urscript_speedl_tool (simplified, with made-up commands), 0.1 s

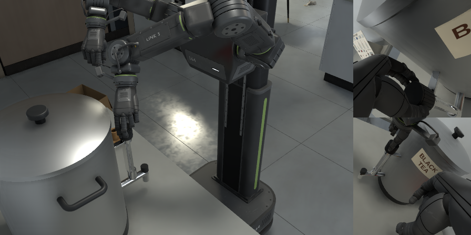R -256 532 1010, 0 100 0, -12 0 -99, 21, tips 13 16 105, 13 63 105, 6 36 62, -8 34 56, -18 32 50. L -169 606 785, 0 100 0, 0 0 100, 34, tips 13 -15 105, 20 -61 106, 5 -61 106, -8 -34 55, -18 -33 50. Base. Camera 875, -3 59 81, 100 4 0

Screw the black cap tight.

right: speedl(in_tool([0.000, 0.000, 0.000, 0.00, 0.00, 0.00]), a=5)
right: rq_move(187)
right: set_thumb([0.000, 0.000, 0.000])
right: set_index([0.000, 0.000, 0.000])
right: set_middle([0.000, 0.000, 0.000])
right: set_ring([0.000, 0.000, 0.000])
right: set_little([0.000, 0.000, 0.000])
left: speedl(in_tool([0.001, 0.001, 0.004, 0.00, -0.02, 2.07]), a=5)
left: rq_move(197)
left: set_thumb([-0.002, -0.014, -0.004])
left: set_index([0.000, 0.000, 0.000])
left: set_middle([0.000, 0.013, -0.008])
left: set_ring([0.000, 0.000, 0.000])
left: set_little([0.000, 0.000, 0.000])
set_base([0.000, 0.000, 0.00])
